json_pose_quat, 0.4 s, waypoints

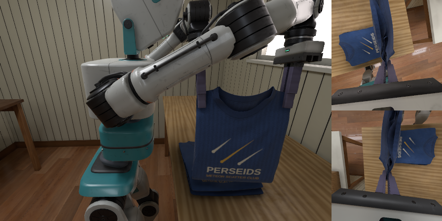R 543 -164 355, -5 -15 -99, 12 98 -15, 7. L 293 -134 349, 7 -15 -99, -12 -98 14, 7. Base. Camera 158 -615 507, 4 94 -35, 100 -5 0
{"right": {"position": [0.543, -0.164, 0.355], "rotation": [0.021, -0.063, -0.995, 0.076], "gripper": 0.007}, "left": {"position": [0.293, -0.134, 0.349], "rotation": [0.075, 0.995, -0.056, 0.041], "gripper": 0.007}, "base": [0.000, 0.000, 0.000]}

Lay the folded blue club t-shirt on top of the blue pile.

{"right": {"position": [0.535, -0.166, 0.351], "rotation": [0.015, -0.003, -0.996, 0.088], "gripper": 0.006}, "left": {"position": [0.284, -0.164, 0.345], "rotation": [0.087, 0.995, 0.005, 0.046], "gripper": 0.005}}
